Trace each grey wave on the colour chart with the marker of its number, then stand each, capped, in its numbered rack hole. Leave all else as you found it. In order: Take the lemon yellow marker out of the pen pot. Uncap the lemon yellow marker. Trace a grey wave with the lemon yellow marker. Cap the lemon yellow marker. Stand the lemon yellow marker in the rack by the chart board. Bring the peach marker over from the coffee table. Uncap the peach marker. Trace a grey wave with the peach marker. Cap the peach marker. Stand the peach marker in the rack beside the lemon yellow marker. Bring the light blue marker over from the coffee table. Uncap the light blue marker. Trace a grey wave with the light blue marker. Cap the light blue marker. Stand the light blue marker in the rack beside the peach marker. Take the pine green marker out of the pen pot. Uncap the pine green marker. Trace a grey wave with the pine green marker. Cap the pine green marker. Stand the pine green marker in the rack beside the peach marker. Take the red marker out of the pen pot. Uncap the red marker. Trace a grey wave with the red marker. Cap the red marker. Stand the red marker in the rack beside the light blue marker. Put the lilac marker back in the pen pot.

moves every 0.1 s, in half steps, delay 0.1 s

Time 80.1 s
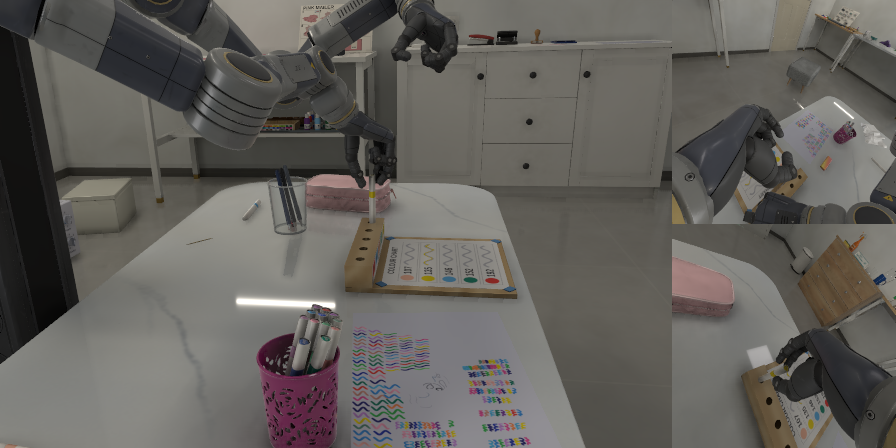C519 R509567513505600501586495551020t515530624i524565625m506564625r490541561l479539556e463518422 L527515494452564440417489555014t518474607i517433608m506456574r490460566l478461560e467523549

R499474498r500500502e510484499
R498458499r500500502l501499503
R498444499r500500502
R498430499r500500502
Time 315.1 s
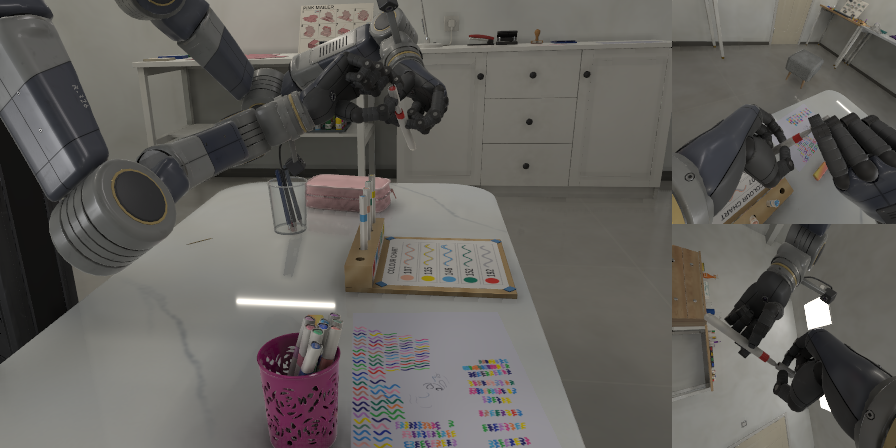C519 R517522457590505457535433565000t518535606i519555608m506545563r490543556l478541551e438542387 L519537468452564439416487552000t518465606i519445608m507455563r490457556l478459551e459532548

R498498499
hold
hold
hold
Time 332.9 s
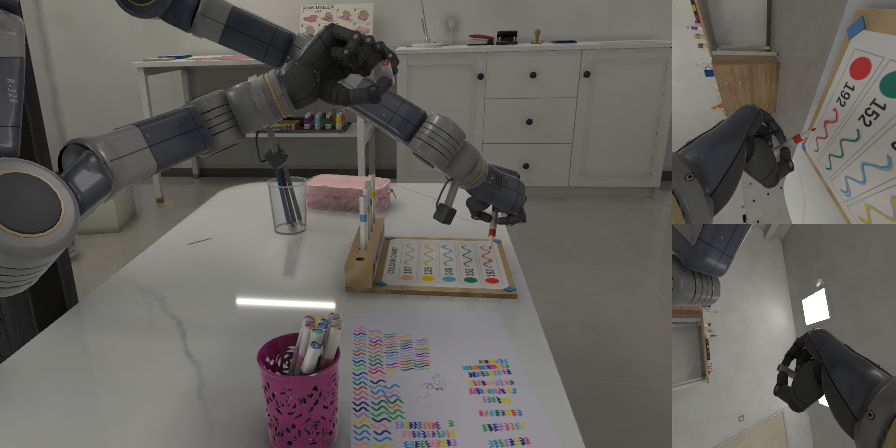C519 R513513431590505457535433565001t518534607i519555609m506545562r490543556l478541551e425536364 L564583495510570570403490524001t517466607i519445608m507455562r490457556l478459551e484514519

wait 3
L496482501
L494464500496500501500
L486442495485500506500e507474542
L477426490474500511500
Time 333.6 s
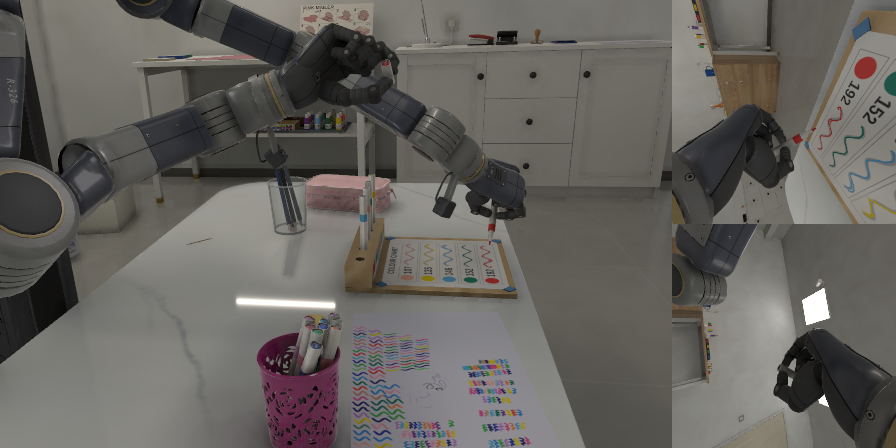C519 R513513431590505457535433565001t518534607i519555609m506545562r490543556l478541551e425536364 L563580495510571570403490524001t517466607i519445608m507455562r490457556l478459551e484513521

L465420484463502516500
L458422482456502520500
L456424482452502523500
L456430481450502523500e482494550
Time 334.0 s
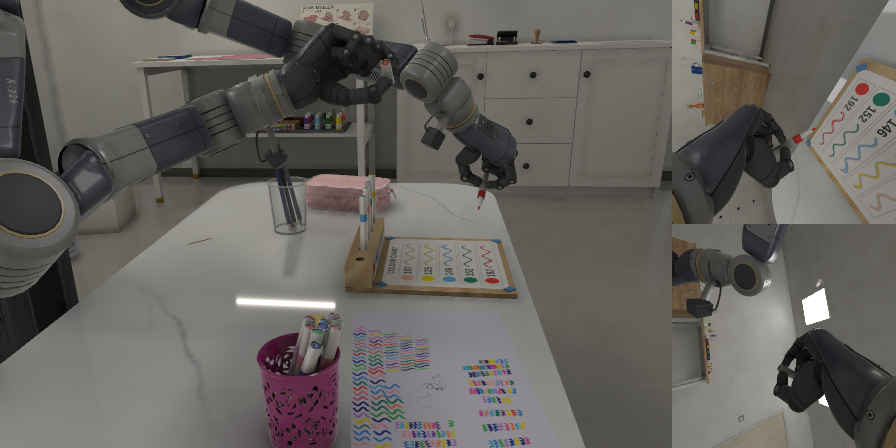C519 R513513431590505457535433565001t518534607i519555609m506545562r490543556l478541551e425536364 L556564491502587549405486528001t517466607i519445608m507455562r490457556l478459551e483508536

R499500504 L455438479450500523500e480500542
R499502511 L453446479450500523500e478512535
R501504520 L454456481450502523500e475522529
R502504532 L456462481450502523500e471528524
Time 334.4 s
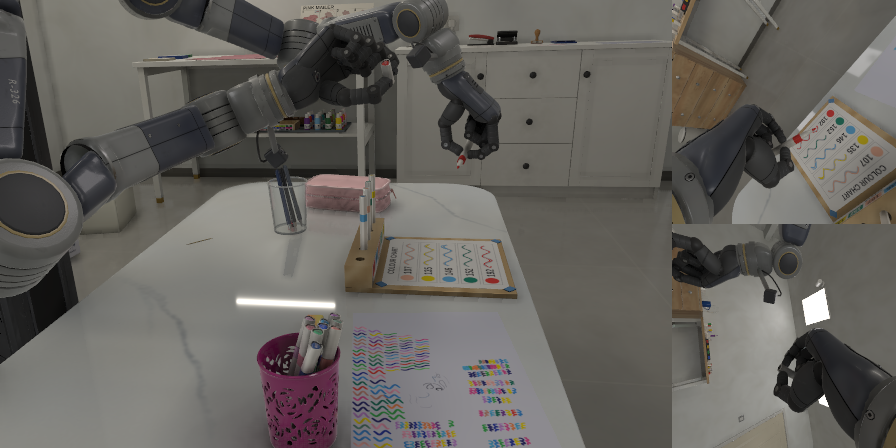C519 R513513432590505457535433565001t518534607i519555609m506545562r490543556l478541551e425537365 L546551485486598513408482535001t517466607i519445608m507455562r490457556l478459551e478509546

R502506541 L456466481450502523500e471532516
R503506545 L456470481450502523500e468538512
R504506547 L455480479450502523500
R504506547 L455488479452502521500
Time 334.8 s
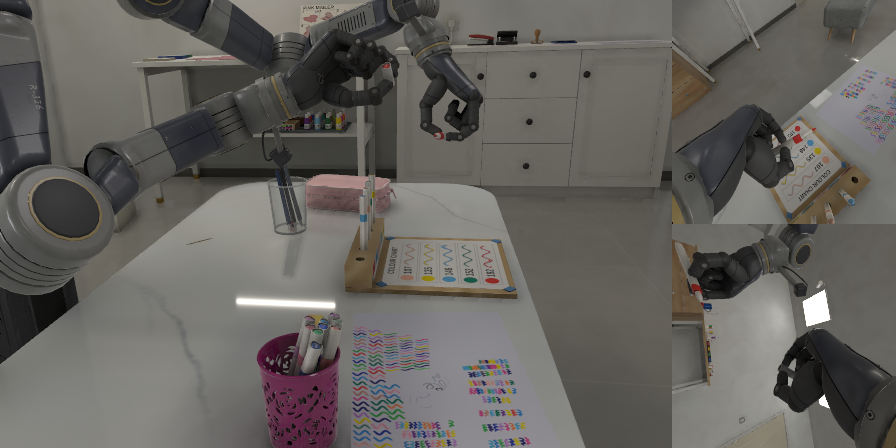C519 R514515440590506457535433565001t518534607i519555609m506545562r490543556l478541551e429540373 L537544480472594481411482543001t517466607i519445608m507455562r490457556l478459551e471516550

R505508544 L455494479452500521500
R505510542 L455498479452500521500
R505514536 L461494479459502519500
R506518530 L468490479469502514500
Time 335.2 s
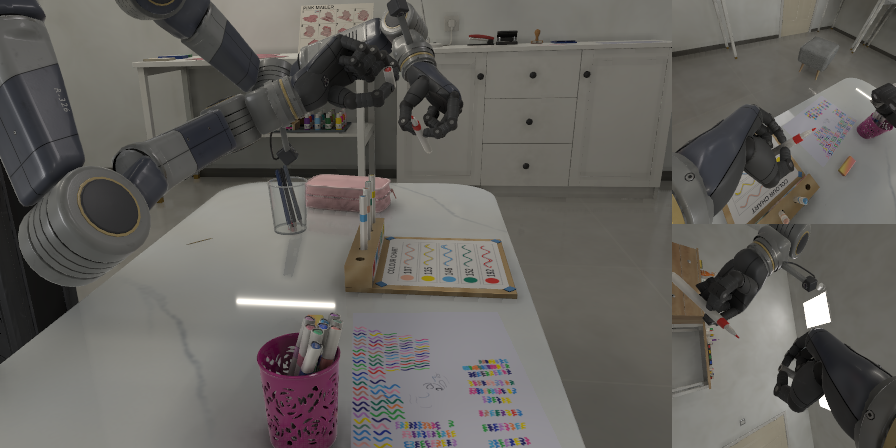C519 R515517451590505457535433565001t518534607i519555609m506545562r490543556l478541551e434542382 L525541473456572446415486550001t517466607i519445608m507455562r490457556l478459551e461529549

R505516519 L477490483482500509500
R503512512 L486490487493500504500e496502501
hold
R498500501
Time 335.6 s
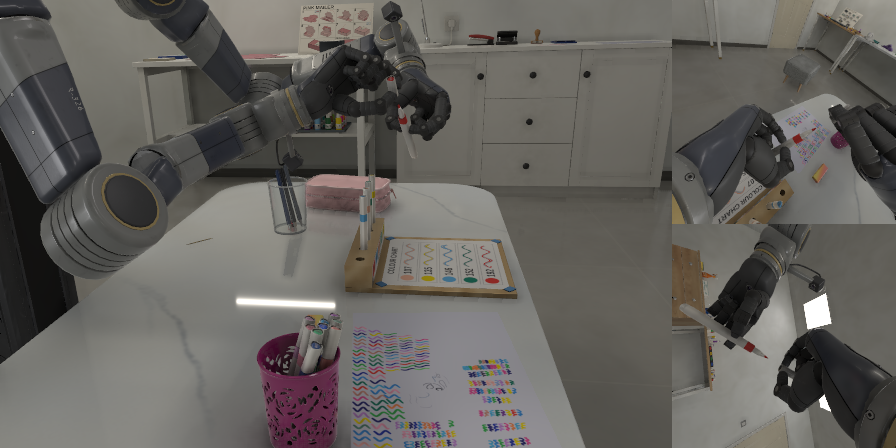C519 R517520456590505457535433565001t518534607i519555609m506545562r490543556l478541551e436542386 L520539469451559436416488553001t517466607i519445608m507455562r490457556l478459551e457533547

hold
hold
hold
hold
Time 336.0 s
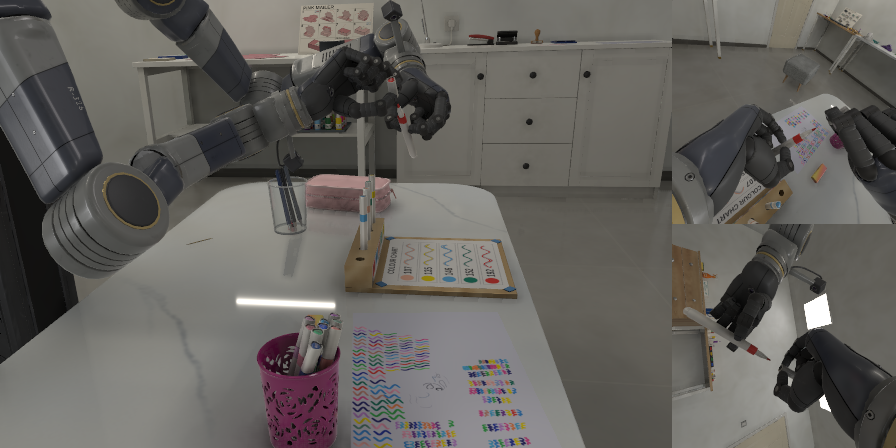C519 R517521456590505457535433565001t518534607i519555609m506545562r490543556l478541551e436542386 L520538469451559436416488553001t517466607i519445608m507455562r490457556l478459551e457533548

hold
L497496497
L497494495
L494494493501500502500
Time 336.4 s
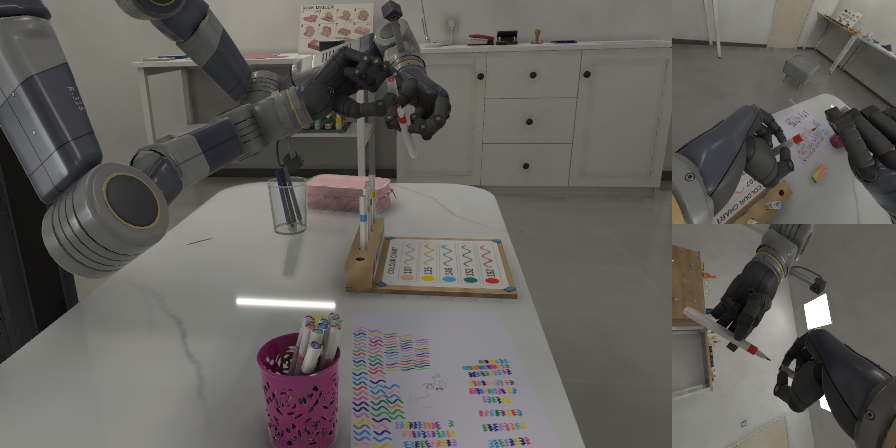C519 R517521456590505457535433565001t518534607i519555609m506545562r490543556l478541551e436542386 L520538469451559436416488553001t517466607i519445608m507455562r490457556l478459551e457533548

L494494493
L497494495500498500500
L497494495500498500500
R498502501 L495494495
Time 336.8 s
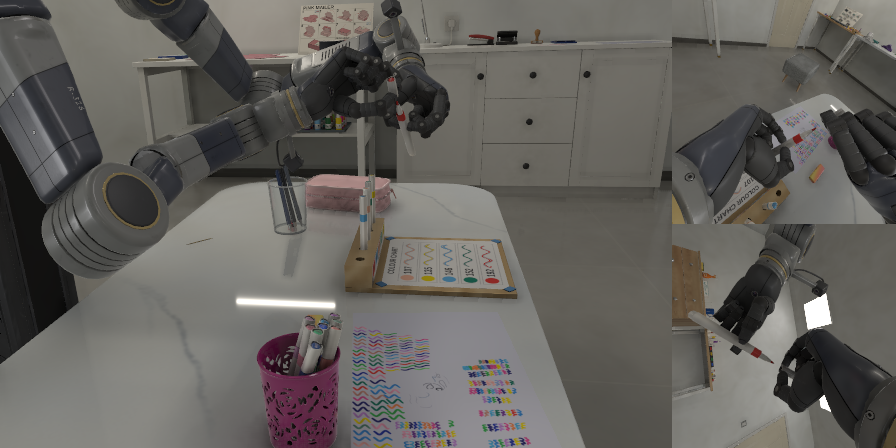C519 R517521456590505457535433565001t518534607i519555609m506545562r490543556l478541551e436542386 L520537468451559436416487552001t517466607i519445608m507455562r490457556l478459551e458533547

R501504502 L497494495
R501504504 L497494495
R501502504 L497494495
R499504504 L497494495
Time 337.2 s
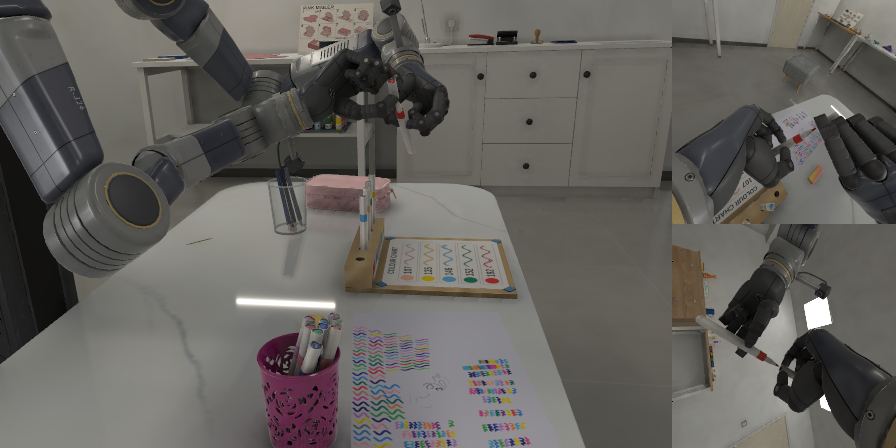C519 R517521457590505457535433565001t518534607i519555609m506545562r490543556l478541551e437542387 L519536467451559435416487552001t517466607i519445608m507455562r490457556l478459551e458533547

R499504502 L497494497
hold
L498498499
L498498499
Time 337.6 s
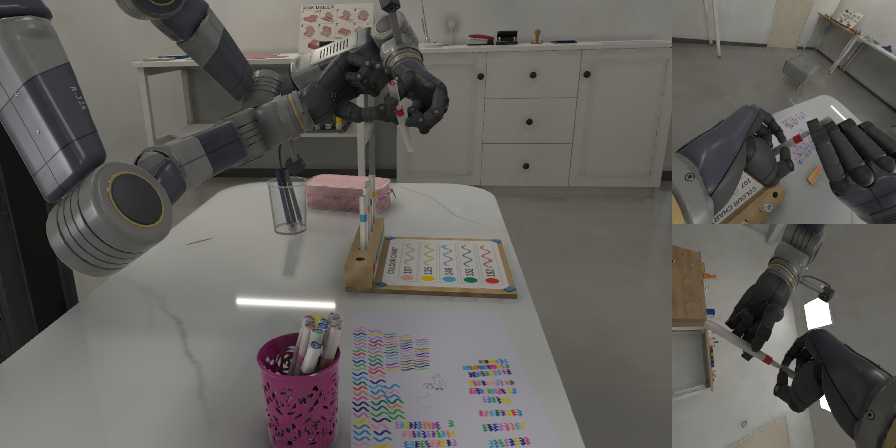C519 R518522458590505457535433565001t518534607i519555609m506545562r490543556l478541551e437542387 L519535466451559436416487552001t517466607i519445608m507455562r490457556l478459551e458533547

hold
hold
R497494497 L501504504
R496488491 L502508508
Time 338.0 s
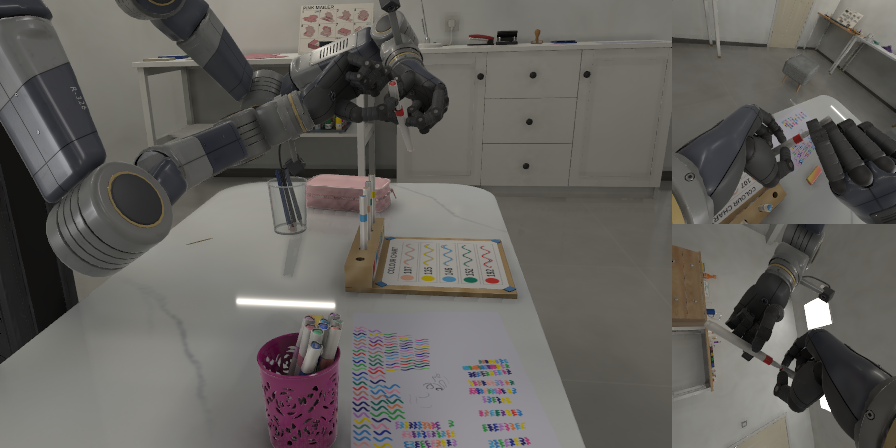C519 R517522458590505457535433565001t518534607i519555609m506545562r490543556l478541551e437542387 L519535466451559435416487552001t517466607i519445608m507455562r490457556l478459551e458533547

R493486489 L502510508
R493488489 L502510508
hold
hold
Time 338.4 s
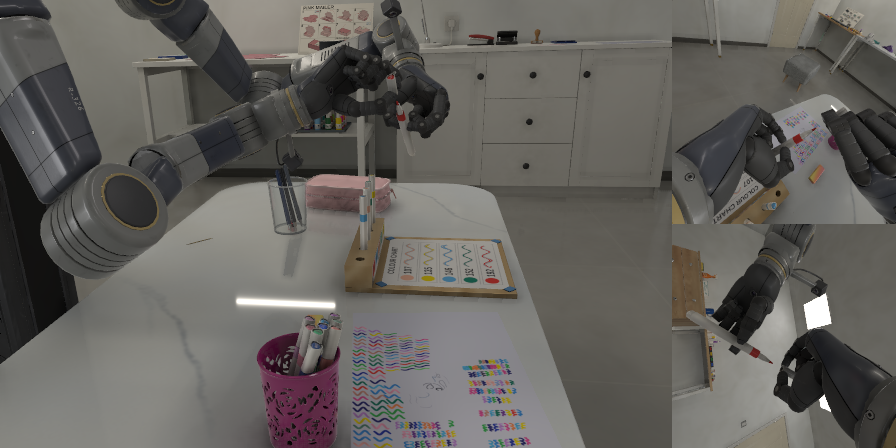C519 R517520456590505457535433565001t518534607i519555609m506545562r490543556l478541551e436542386 L520538468451559435416487552001t517466607i519445608m507455562r490457556l478459551e458533547

hold
hold
hold
hold
hold
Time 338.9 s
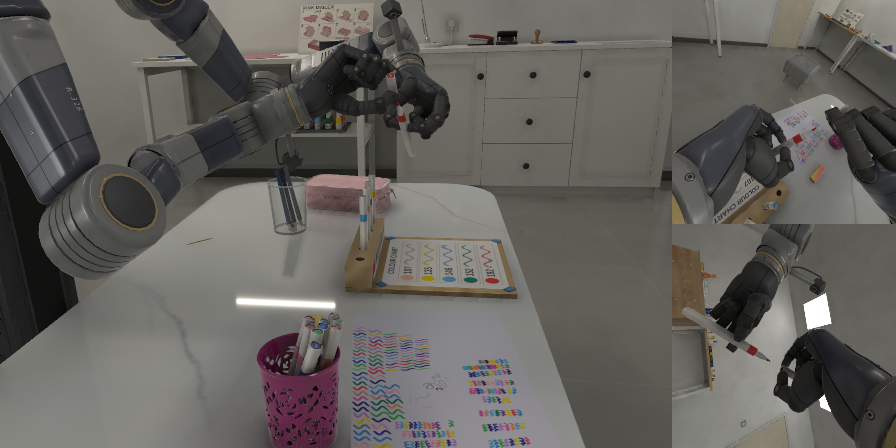C519 R517520456590505457535433565001t518534607i519555609m506545562r490543556l478541551e436542386 L520538468451559435416487552001t517466607i519445608m507455562r490457556l478459551e458533547

L498498499
L497494497
L497492495
L497492495502500499500
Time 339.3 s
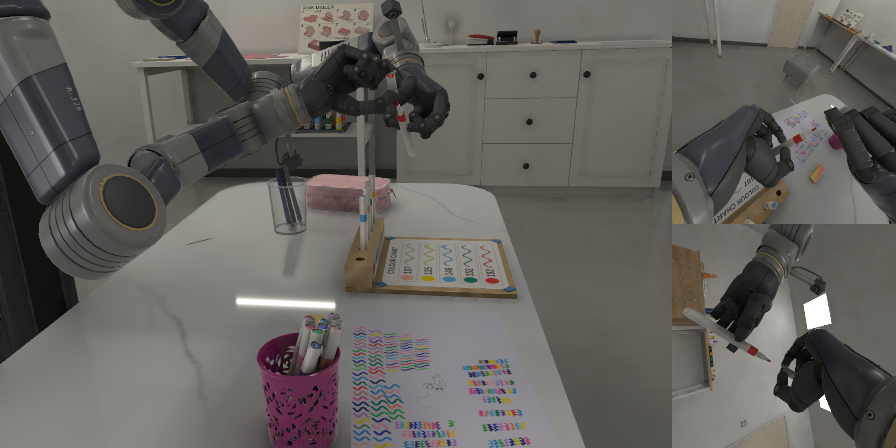C519 R517520456590505457535433565001t518534607i519555609m506545562r490543556l478541551e436542386 L520538468451559435416487552001t517466607i519445608m507455562r490457556l478459551e458533547

L497492495
L497492495
R498500501 L497494497
R501502502 L497494497
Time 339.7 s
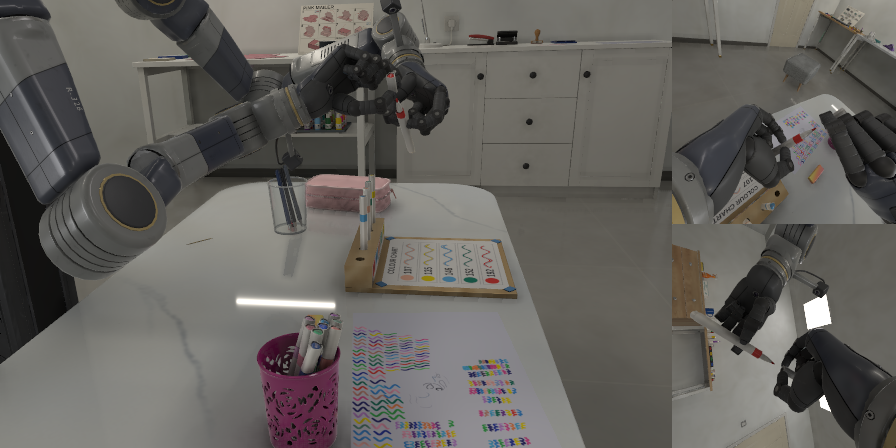C519 R517520456590505457535433565001t518534607i519555609m506545562r490543556l478541551e436542386 L519536467451559436416487552001t517466607i519445608m507455562r490457556l478459551e458533547

R501504504 L497494495
R499504504 L497494495
R499504502 L497494495
R501504502t500505498i502492495 L495494495
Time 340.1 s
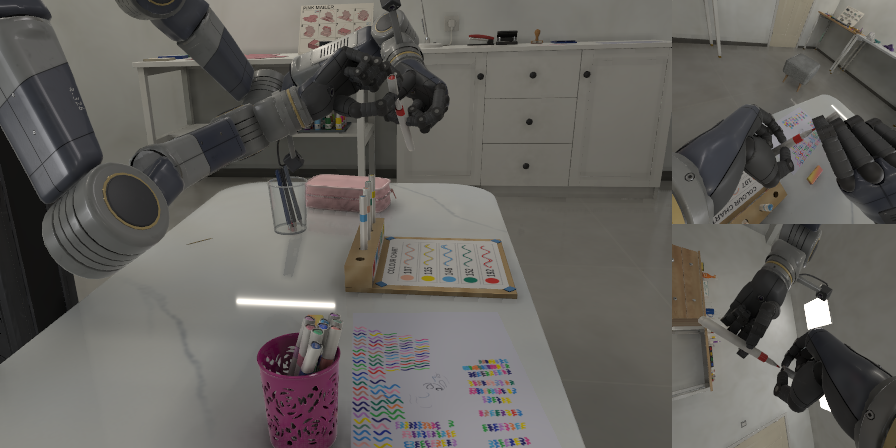C519 R517521456590505457535433565001t518534607i519555609m506545562r490543556l478541551e436542386 L519535466451559436416487552001t517466607i519445608m507455562r490457556l478459551e459532547

hold
L498498499
hold
hold
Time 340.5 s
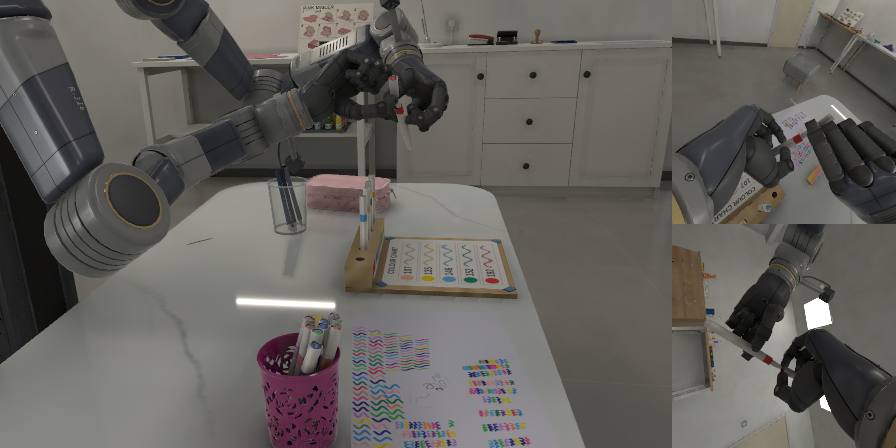C519 R517521457590505457535433565002t517533607i520554608m506545562r490543556l478541551e437542387 L519534465451559436416487552001t517466607i519445608m507455562r490457556l478459551e459532547

R495494495 L501504504
R494488491 L502508508
R493486489 L503510510
R493488489 L502510508
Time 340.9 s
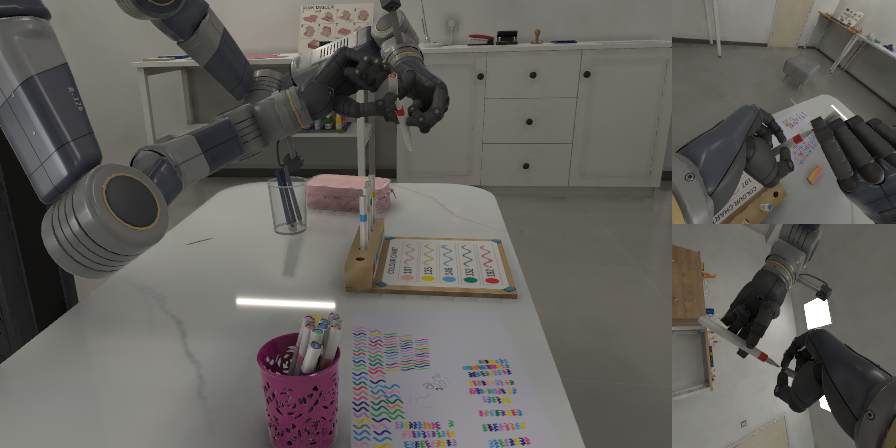C519 R517520456590505457535433565002t517533607i520554608m506545562r490543556l478541551e436542386 L519535466451559436416487552001t517466607i519445608m507455562r490457556l478459551e459533547

L501506504
R497496497t501506497i500494497
L498498501
hold
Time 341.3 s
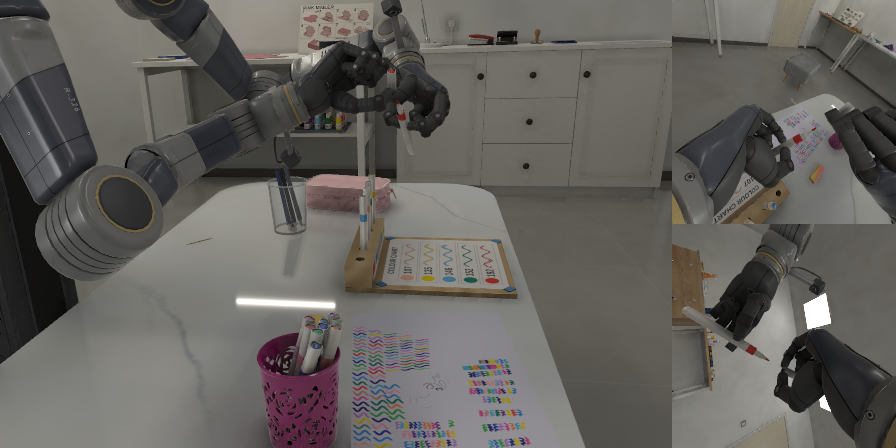C519 R516519455590506457535433565002t517533607i520554608m506545562r490543556l478541551e435542385 L520537468451559436416487552001t517466607i519445608m507455562r490457556l478459551e458533547

hold
hold
hold
L497496497
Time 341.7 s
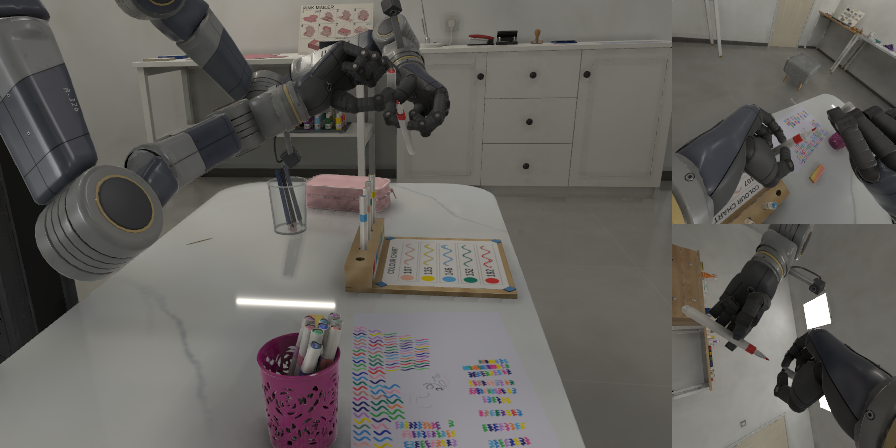C519 R516519455590505457535433565002t517533607i519555608m506545562r490543556l478541551e435542385 L520537468451559436416487552001t517466607i519445608m507455562r490457556l478459551e458533547

L497492495502500499500
L496490493
L494490493
L496492493502500499500
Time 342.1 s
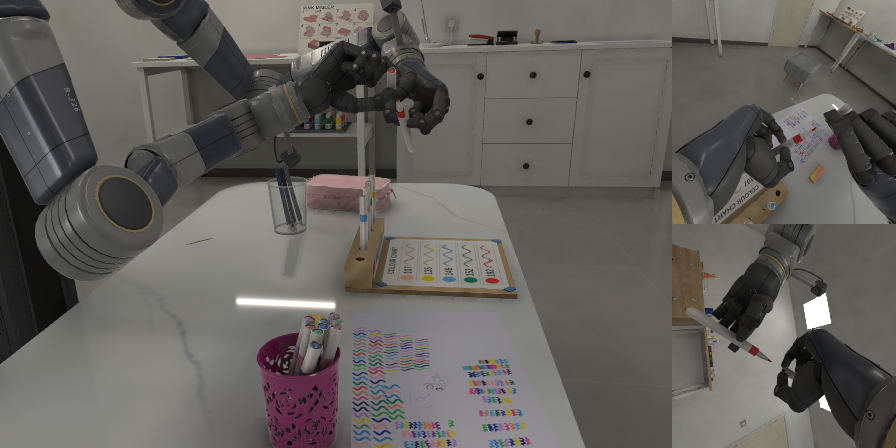C519 R516519455590505457535433565002t517533607i519555608m506545562r490543556l478541551e435542385 L519536467451560436416486552001t517466607i519445608m507455562r490457556l478459551e459532547

L497492495
R500502500t501506497i501495498 L497494495
R501504504 L497494495
R501504504i501497499 L497494495
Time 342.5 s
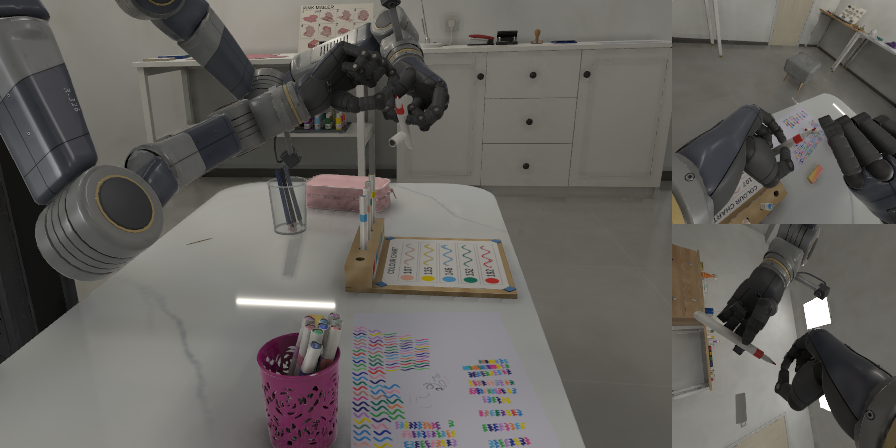C519 R516519455590505457535433565000t518538605i520550606m506545562r490543556l478541551e435542385 L519535466451560437416486552001t517466607i519445608m507455562r490457556l478459551e459532547

R499502502t501504499 L497494495
R499502502i500496499 L495492495
R499502502t501505498
R499502502t500503499i500497499m500500501
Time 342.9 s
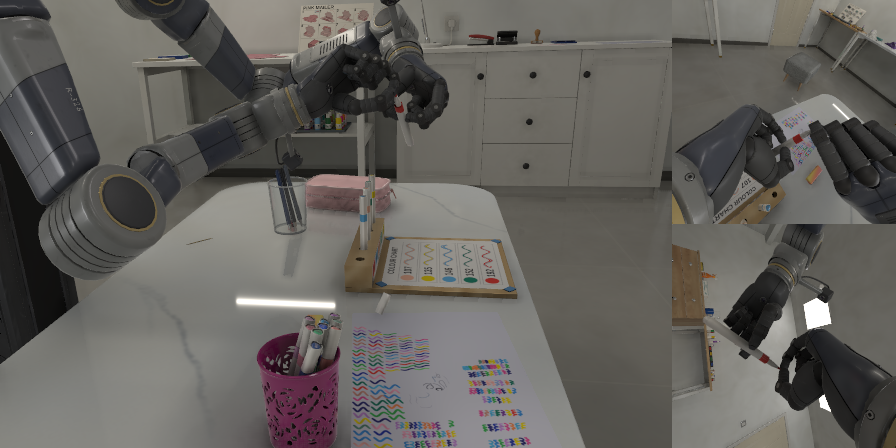C519 R517520456590505457535433565000t518539605i520549606m506545562r490543556l478541551e436543386 L518533465451560437416486552001t517466607i519445608m507455562r490457556l478459551e460532547

Rt501504498m500500502r500499501l501500501
R498498499i501497498m500500503r500499502 L498498499
Rt501505498i501496498m500500502 Lt502494497
hold
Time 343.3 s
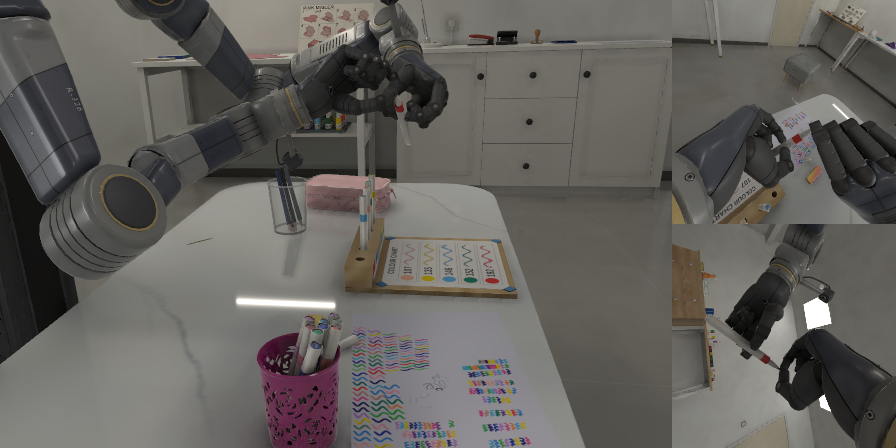C519 R517520456590505457535433565000t517539606i520549607m506545564r490542557l478541552e436543386 L518533465451560437416486552001t517466607i519445608m507455562r490457556l478459551e460532547

Rt501506498i500495497m500500499r500500499
Rt501506497
Rr500501499l500500499
R497494495t501502498i500500498m500499501r500500501l500500501
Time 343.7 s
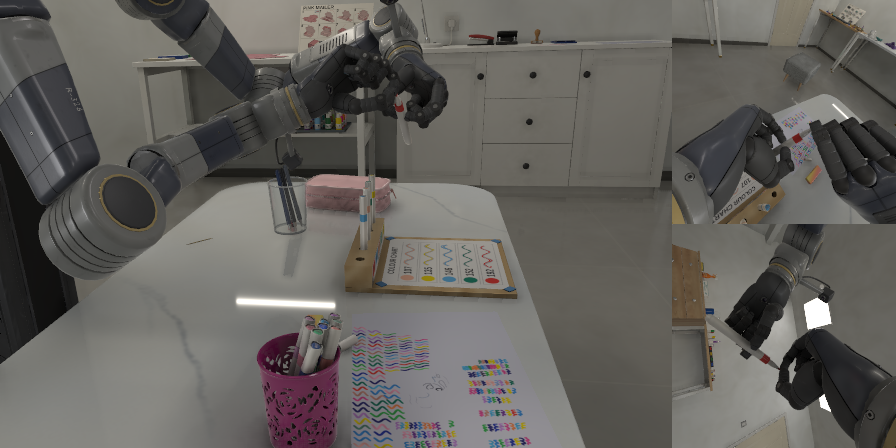C519 R517520456590506457535433565000t517539606i520549607m506545564r490542557l479541552e436543386 L518533465451560437416486552001t518466606i519445608m507455562r490457556l478459551e460532547

R493488489t501495501i499510500m500498504r500499504l500499503
R491478482t501490500i498516500m500499508r500498508l501498507
R490472476502500501500t500489501m500500507 L499500502
R491472471508498506500i499508501l500499504 L501498510
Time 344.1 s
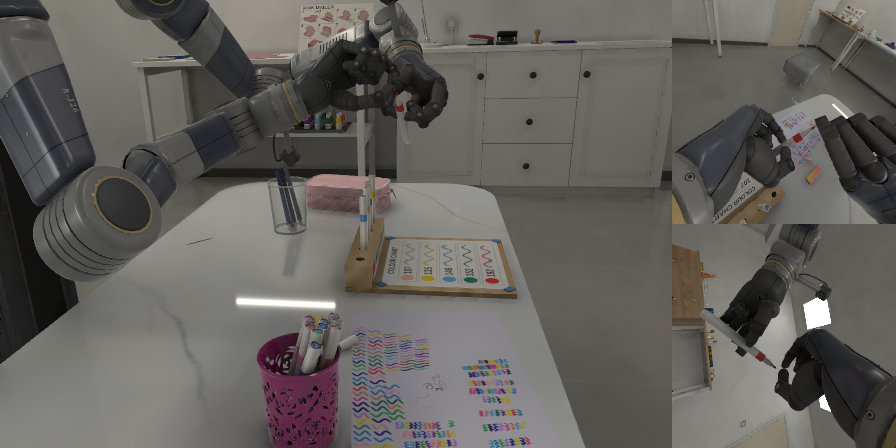C519 R516517454590506457535433565000t518535606i519557607m507543568r490541561l479540555e435543384 L518533465451560437416486552001t518466606i519445608m507455562r490457556l478459551e460532547

R490478470516496514500m500500502r500500502 L502494522
R491482467526492522500m500500502l500500501 L506488546
R493484467534490528500r500499501 L509484568
R495486466539488531500e483500484 L512482579
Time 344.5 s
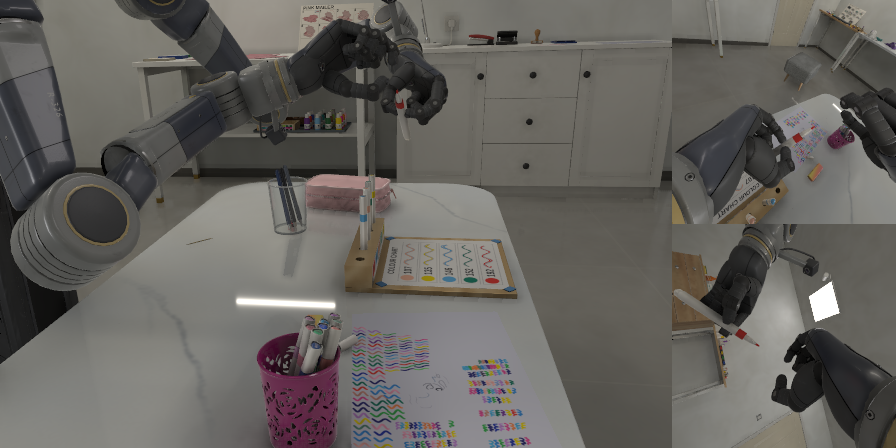C519 R514513447590520462540430558011t517528607i518565608m507543573r490541565l478539559e430543381 L519532470451560437416486552001t518466607i519445608m507455562r490457556l478459551e459531549

R497488466539488531500e488496478 L513482581
R497490464539488531500e492492477 L510486563
R497490464540488533500 L504490540
R496492462540488533500 L501494518
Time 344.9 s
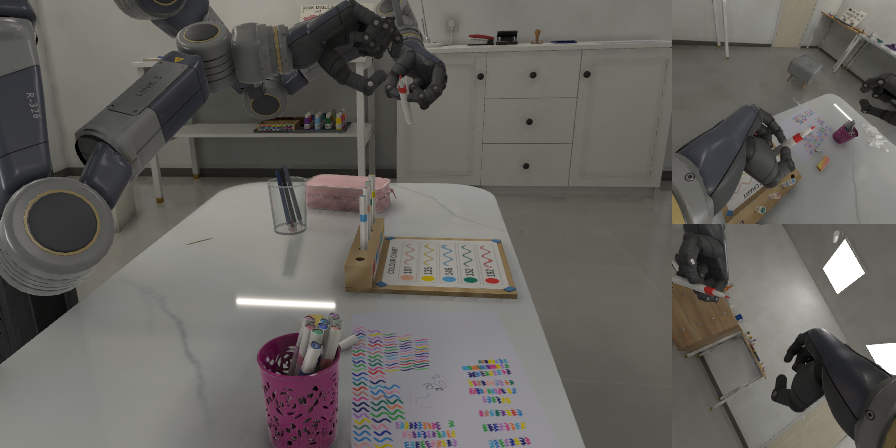C519 R514512440584550481553426541011t517528607i518565608m507544574r490540566l479539559e427543377 L522529487451560437416486552001t518466607i519445608m507455562r490457556l478459551e458528554

R497492464538488534500
R497492464538488534500
R497494464540486533500e494470454
R499494465540486533500e490470453
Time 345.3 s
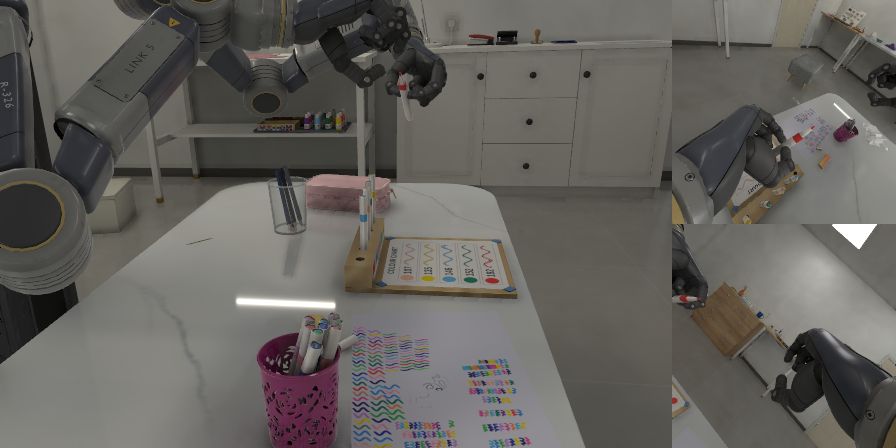C519 R513511433569572506569432526011t517528607i518565608m507544574r490540566l479539559e427539369 L522528490451560437416486552001t518466607i519445608m507455562r490457556l478459551e458528554

R499494465540488533500e489470459
R497496466540488533500
R497498464540488533500
R497502466536490534500
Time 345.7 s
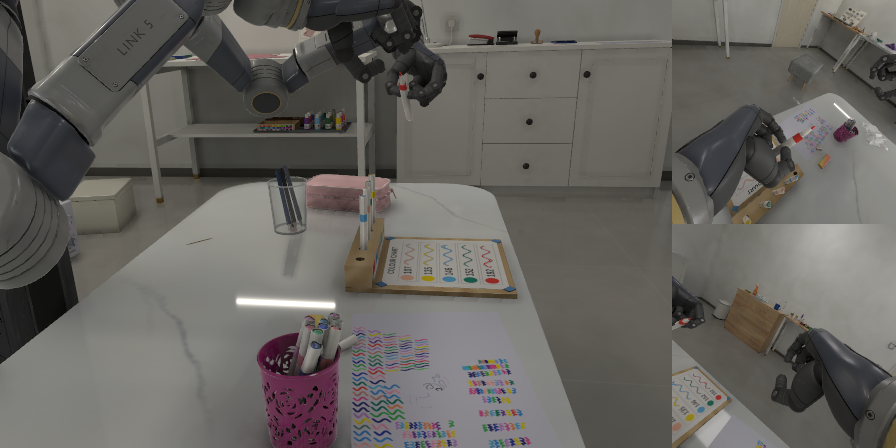C519 R512510426548581535582445514011t517528607i518565608m507544574r490540566l479539559e424533360 L522528489451560437416486552001t518466607i519445608m507455562r490457556l478459551e458528554

R497512472532494535500
R491534482520502538500
R485556489509510543500
R483574496499516546500e509492496
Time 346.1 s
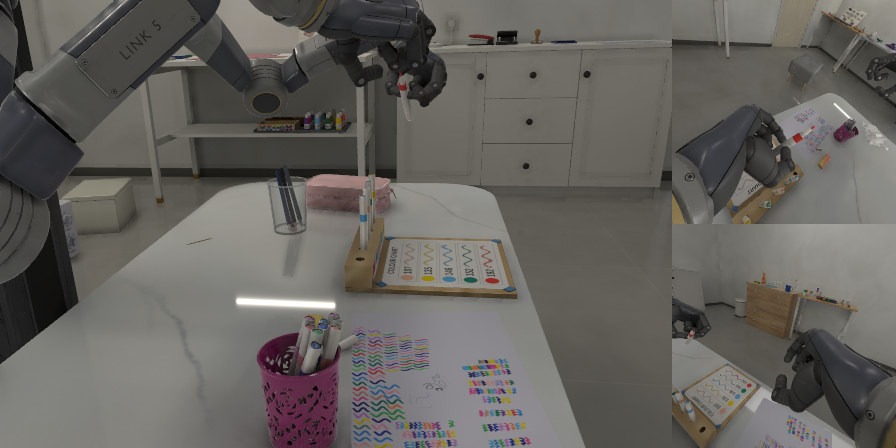C519 R511514421524580554594467506011t517528607i518565608m507544574r490540566l479539559e422531357 L522528489451560437416486552001t518466607i519445608m507455562r490457556l478459551e458528554

R484586500493520545500e514490496
R482590501489522544500
R480592501486526541500
R478592502480530536500
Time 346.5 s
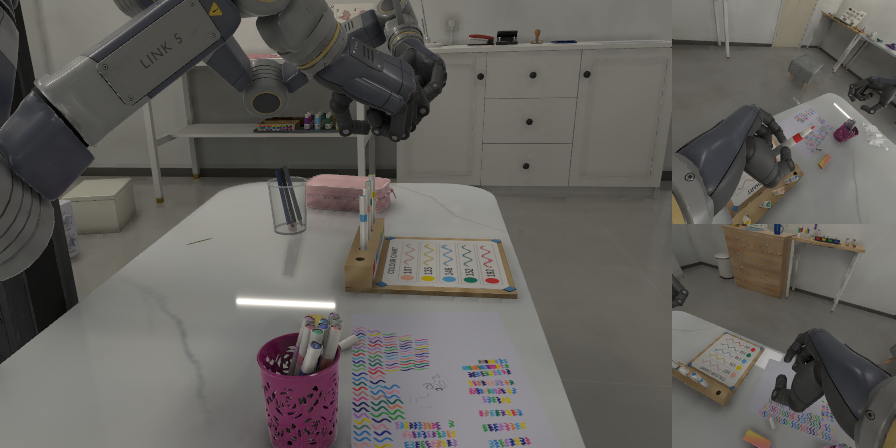C519 R506532420503587550600501492011t517528607i518565608m507544574r490540566l479539559e424530357 L522528489451560437416486552001t518466607i519445608m507455562r490457556l478459551e458528554

R478594502477532533500e521504515
R477594500476532529500e521506517
R478596502475532523500e519512524 Lt499494497
R476596502471534516500e514520529
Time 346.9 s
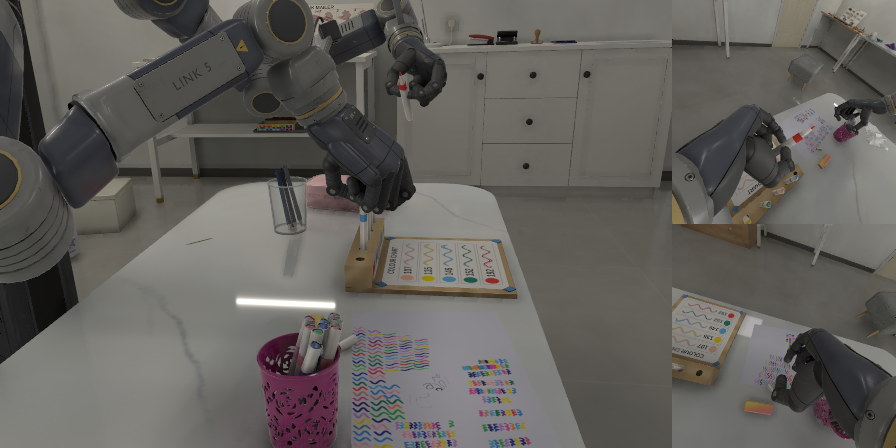C519 R501554420490592537592523467011t517528607i518565608m507544574r490540566l479539559e427531361 L522528489451560437416486552001t518466607i519445608m507455562r490457556l478459551e458528554

R476594502469534508500e511522534 L498498501
R476592502470532504500e508524537
R478590502474528503500e508522537
R486582502482520503500e504520530
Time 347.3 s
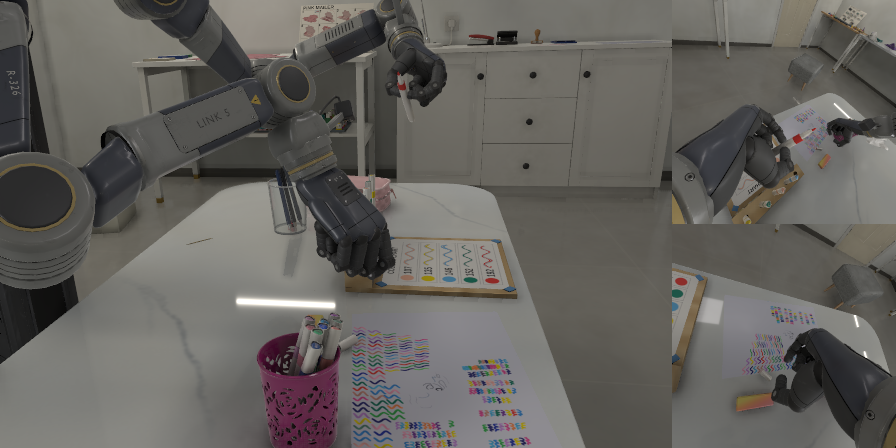C519 R496575419489598518578520440011t517528607i518565608m507544574r490540566l479539559e429536368 L522528490451560437416486552001t517466606i519445608m507455562r490457556l478459551e458527554

R492568502488512501500e498516523
R494548500e495510514
R498528499
R499512498
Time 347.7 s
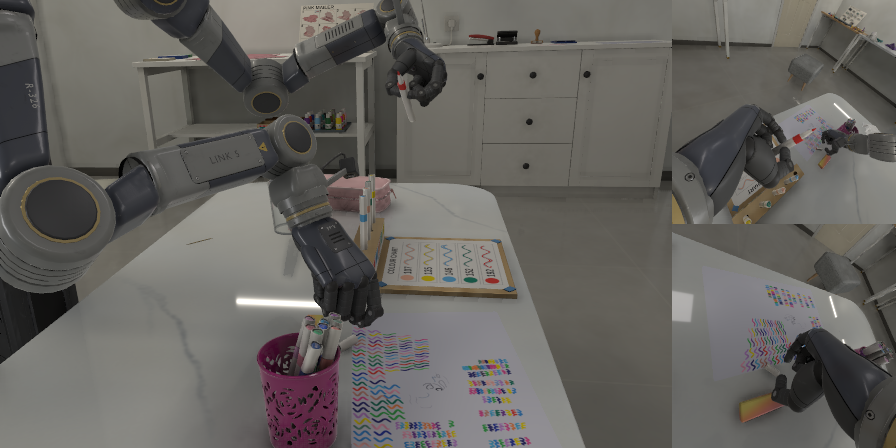C519 R494591419490599509571514431011t517528607i518565608m507544574r490540566l479539559e429540373 L522528490451560437416486552001t517466606i519445608m507455562r490457556l478459551e458527554

hold
hold
hold
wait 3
R500508500500502500500
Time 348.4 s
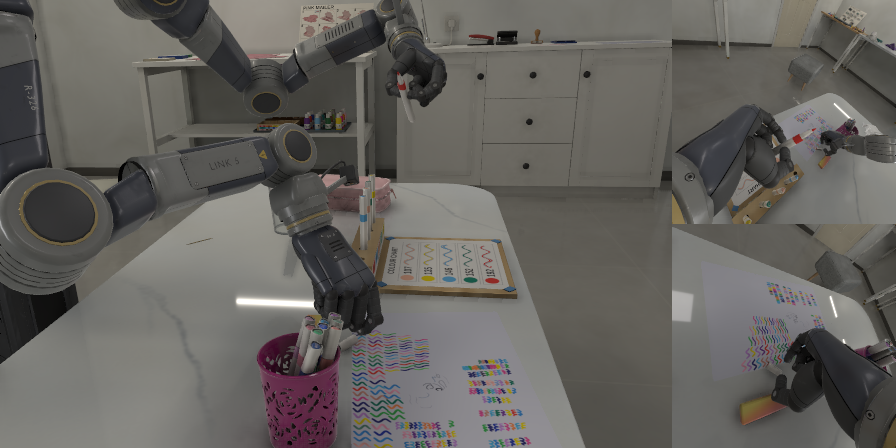C519 R494592419490599510571514431011t517528607i518565608m507544574r490540566l479539559e428540373 L522528490451560437416486552001t517466606i519445608m507455562r490457556l478459551e458528554

R499516498
R499522498500504500500
R499526498501506498500
R498526499
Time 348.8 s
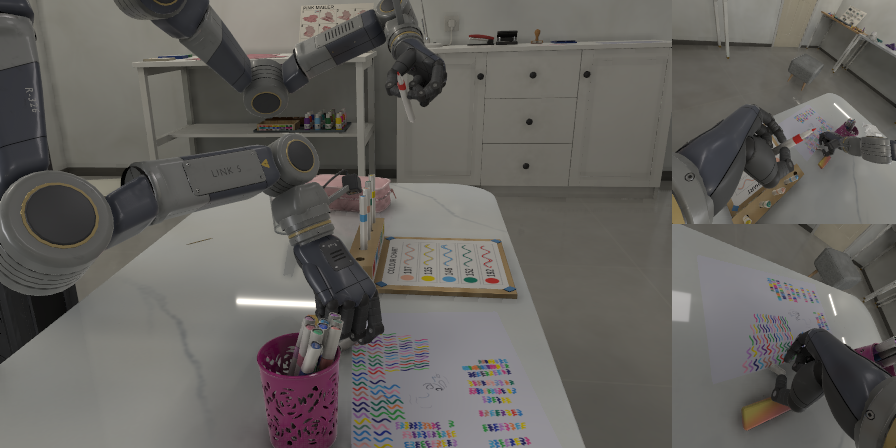C519 R494596419490599510570514430011t517528607i518565608m507544574r490540566l479539559e428541374 L522528490451560437416486552001t517466606i519445608m507455562r490457556l478459551e458528554

R498522499500500500500
R498516501 Lt501495498
R499510502
R498506501
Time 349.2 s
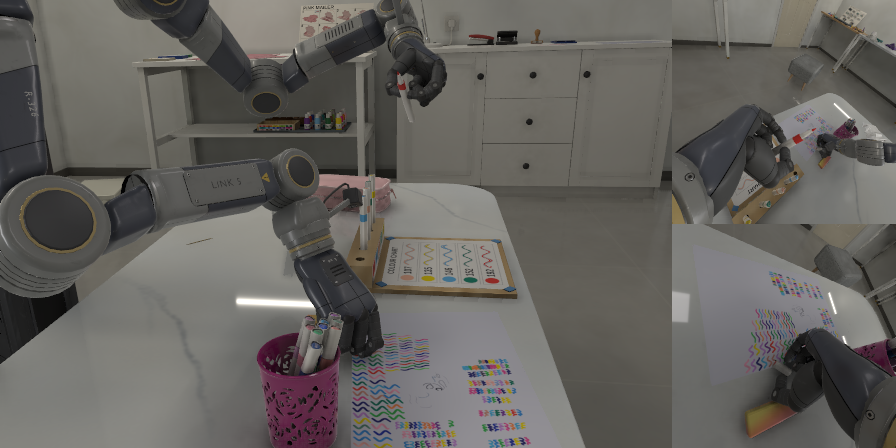C519 R494600419491599510569514429011t517528607i518565607m507544574r490540566l479539559e427542375 L522528490451560437416486552001t517466606i519445608m507455562r490457556l478459551e458528554

hold
Rt500504500i500497501
Rt500505500i500496501
hold
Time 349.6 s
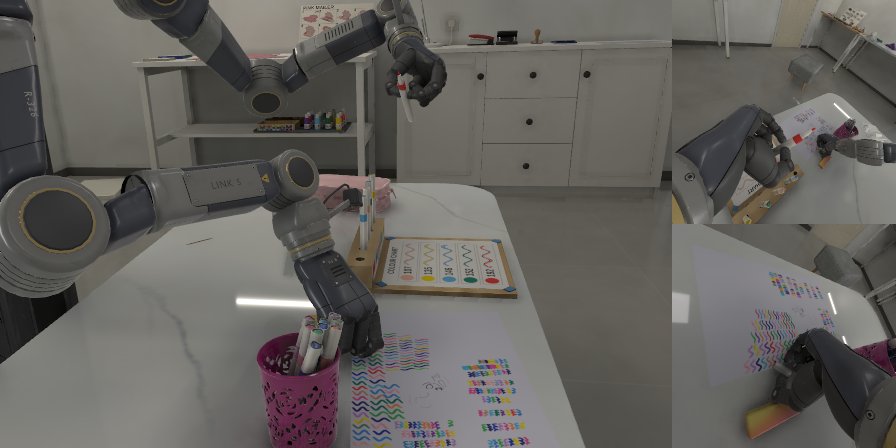C519 R495601419491599510569513429009t517530607i518563607m507544574r490540566l479539559e427542375 L522528490451560437416486552001t517466606i519445608m507455562r490457556l478459551e458528554

Rt500503500i500496501
Rt500502500
Rt500502500i500497502
Ri500499501
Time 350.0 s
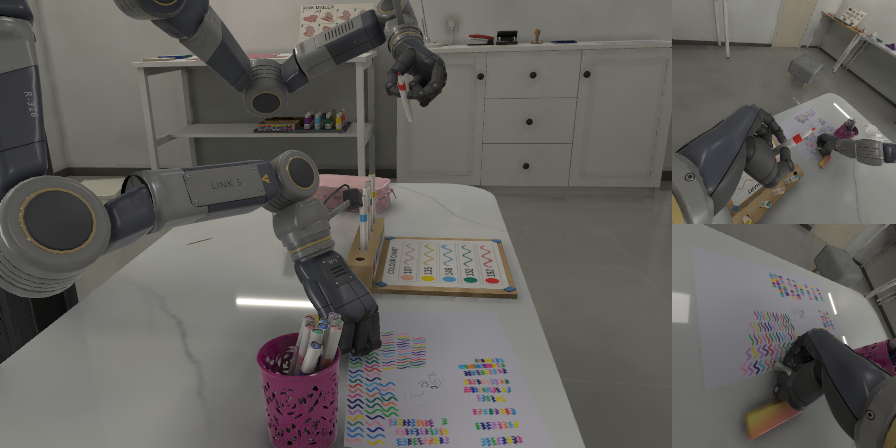C519 R495601419491599510569513429002t517534607i518558607m507544574r490540566l479539559e427542375 L522528490451560437416486552001t517466606i519445608m507455562r490457556l478459551e458528554

Rt500502499i500498500
Rt501505497i501495498m500500497r500500497l500500498
Rt501508496i501493497l501500497
Rm500500497r500500497
